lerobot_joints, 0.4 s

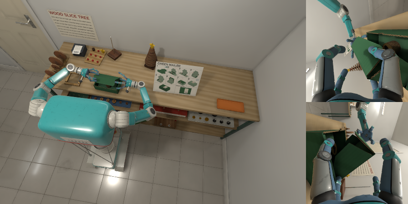R joints 27 38 -29 84 138 -59 -47, 472 -131 930, 9 99 4, 70 -10 71, 126, tips 0 -72 123, 73 0 123, 0 73 123, -73 0 123. L joints 43 40 -38 94 121 -56 -32, 455 53 982, -8 -96 -26, -53 26 -81, 74, tips 0 44 123, 44 0 123, 0 -44 123, -44 0 123. Torso joints 439. Base. Camera -318 -480 2176, 45 1 -90, 12 -99 5
{"right_j1.pos": 26.7, "right_j2.pos": 37.8, "right_j3.pos": -28.5, "right_j4.pos": 83.6, "right_j5.pos": 137.7, "right_j6.pos": -59.1, "right_j7.pos": -46.6, "right_grip.pos": 100, "right_thumb_x.pos": 0.0, "right_thumb_y.pos": -72.2, "right_thumb_z.pos": 122.7, "right_index_x.pos": 72.6, "right_index_y.pos": 0.0, "right_index_z.pos": 123.0, "right_middle_x.pos": 0.0, "right_middle_y.pos": 72.7, "right_middle_z.pos": 123.3, "right_ring_x.pos": -72.8, "right_ring_y.pos": 0.0, "right_ring_z.pos": 123.4, "left_j1.pos": 43.1, "left_j2.pos": 40.2, "left_j3.pos": -38.4, "left_j4.pos": 93.7, "left_j5.pos": 121.1, "left_j6.pos": -56.2, "left_j7.pos": -32.3, "left_grip.pos": 59, "left_thumb_x.pos": 0.0, "left_thumb_y.pos": 43.5, "left_thumb_z.pos": 123.3, "left_index_x.pos": 43.7, "left_index_y.pos": 0.0, "left_index_z.pos": 123.4, "left_middle_x.pos": 0.0, "left_middle_y.pos": -43.7, "left_middle_z.pos": 123.1, "left_ring_x.pos": -44.0, "left_ring_y.pos": 0.0, "left_ring_z.pos": 123.1, "t1.pos": 439.0, "forward.pos": 0.0, "left.pos": 0.0, "turn_left.pos": 0.0}

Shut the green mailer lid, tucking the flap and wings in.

{"right_j1.pos": 26.2, "right_j2.pos": 37.6, "right_j3.pos": -29.4, "right_j4.pos": 82.0, "right_j5.pos": 136.5, "right_j6.pos": -59.7, "right_j7.pos": -47.6, "right_grip.pos": 100, "right_thumb_x.pos": 0.0, "right_thumb_y.pos": -100.2, "right_thumb_z.pos": 104.3, "right_index_x.pos": 72.3, "right_index_y.pos": 0.0, "right_index_z.pos": 122.9, "right_middle_x.pos": 0.0, "right_middle_y.pos": 73.2, "right_middle_z.pos": 123.2, "right_ring_x.pos": -97.6, "right_ring_y.pos": 0.0, "right_ring_z.pos": 107.2, "left_j1.pos": 41.5, "left_j2.pos": 39.6, "left_j3.pos": -37.9, "left_j4.pos": 94.1, "left_j5.pos": 119.6, "left_j6.pos": -56.6, "left_j7.pos": -37.7, "left_grip.pos": 59, "left_thumb_x.pos": 0.0, "left_thumb_y.pos": 44.4, "left_thumb_z.pos": 123.4, "left_index_x.pos": 43.7, "left_index_y.pos": 0.0, "left_index_z.pos": 123.6, "left_middle_x.pos": 0.0, "left_middle_y.pos": -43.5, "left_middle_z.pos": 123.2, "left_ring_x.pos": -44.3, "left_ring_y.pos": 0.0, "left_ring_z.pos": 123.6, "t1.pos": 438.1, "forward.pos": 0.0, "left.pos": 0.0, "turn_left.pos": 0.0}
